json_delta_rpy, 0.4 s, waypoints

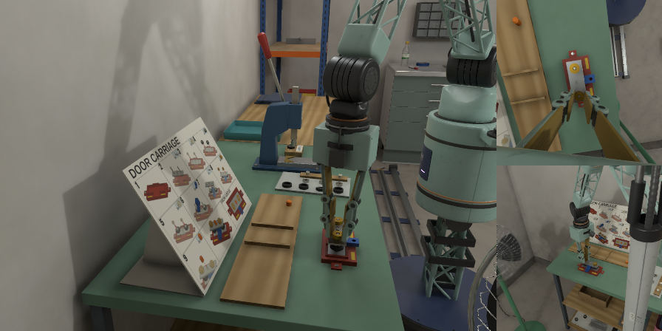R 461 652 878, 0 0 -100, -95 31 0, 24. Base. Camera 505 1465 1338, 19 -91 -36, -98 -20 -1

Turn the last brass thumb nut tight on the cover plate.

{"arm": {"position": {"x": -0.2, "y": -0.5, "z": 1.0}, "rotation": {"roll": 0.2, "pitch": 0.0, "yaw": 34.1}, "grip": 0.22}, "base": {"forward": 0.0, "left": -0.4, "turn_left": 0.0}}
